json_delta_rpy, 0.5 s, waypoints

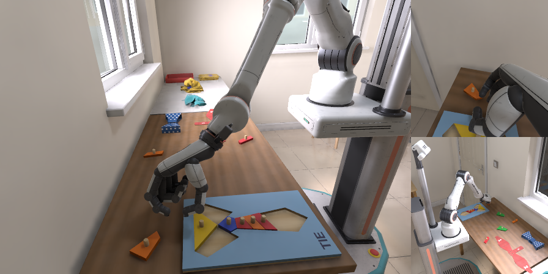R 628 464 69, 4 44 -90, 100 -8 0, 14, tips 24 41 155, 25 92 157, 9 61 105, -14 57 94, -30 55 85. Base. Camera 540 867 476, 2 -90 -43, -100 -1 -4

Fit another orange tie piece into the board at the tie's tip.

{"arm": {"position": {"x": 51.6, "y": 11.4, "z": -4.6}, "rotation": {"roll": -0.4, "pitch": 0.3, "yaw": -22.6}, "grip": 0.11, "thumb": {"thumb_x": 0.0, "thumb_y": -0.6, "thumb_z": 0.0}, "index": {"index_x": 0.1, "index_y": 0.4, "index_z": -0.1}, "middle": {"middle_x": -0.1, "middle_y": 0.2, "middle_z": 0.4}, "ring": {"ring_x": -0.1, "ring_y": 0.0, "ring_z": -0.2}, "little": {"little_x": 0.4, "little_y": -0.1, "little_z": 0.0}}}
